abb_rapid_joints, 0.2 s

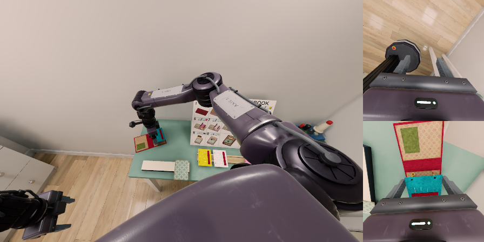R joints 82 13 -109 65 -68 1 -118, 545 -74 843, 0 0 -100, 99 -15 0, 97. L joints 109 82 -128 127 -73 -9 34, 330 330 919, 0 0 -100, 99 -15 0, 70. Torso joints 780. Base. Head -29 52. Camera 122 -34 1485, 54 -30 -79, -48 -88 0
T_ROB_R: MoveAbsJ [82.3,12.8,-108.9,64.8,-68.0,1.5,-118.0], vmax, fine, tool0;
T_ROB_R: g_MoveTo 97.3;
T_ROB_L: MoveAbsJ [108.7,81.7,-127.5,127.0,-72.9,-9.3,34.2], vmax, fine, tool0;
T_ROB_L: g_MoveTo 69.7;
Set_torso [780.4];
Set_base [0.0,0.0,0.0];
Set_head [-28.5,51.6];

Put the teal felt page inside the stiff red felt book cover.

T_ROB_R: MoveAbsJ [81.9,12.4,-109.2,64.2,-67.6,1.4,-118.1], vmax, fine, tool0;
T_ROB_R: g_MoveTo 91.3;
Set_head [-28.4,51.6];
